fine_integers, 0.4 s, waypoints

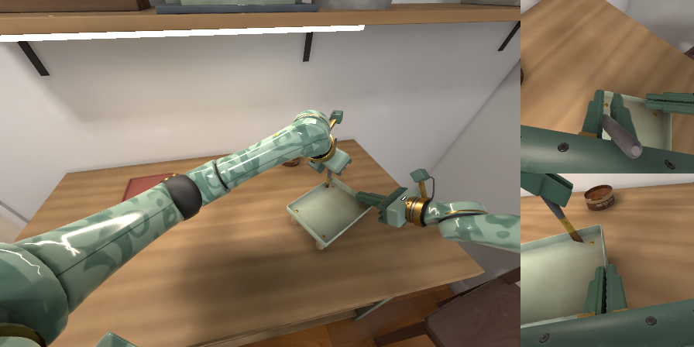R 619 -131 64, 50 73 -47, 82 -57 -1, 2. L 644 -37 132, 54 -39 -75, -58 -82 1, 10. Base. Head 19 43. Camera 178 27 497, 69 24 -68, 32 -95 0
61925,-13120,6389,-20799,-10729,-12435,201,64374,-3716,13183,26137,-8209,9912,1039,0,0,0,3309,7518

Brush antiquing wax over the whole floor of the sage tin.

61950,-13122,6243,-20820,-10723,-12345,0,61052,-8797,12973,26275,-8291,9979,0,0,3,-1,3304,7517
